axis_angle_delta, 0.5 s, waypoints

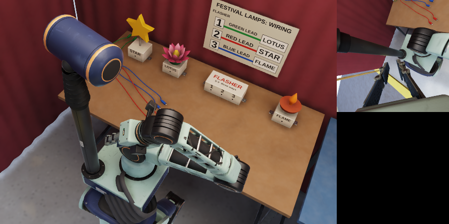R -94 0 432, 6 61 -79, 58 -67 -46, 28. Base. Camera -525 -355 1273, 57 26 -78, 49 -87 7

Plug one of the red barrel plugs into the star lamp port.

position: 17.0 3.2 0.8; rotation: 0.21 0.32 -0.93 33.1
base: 0.0 0.0 0.0
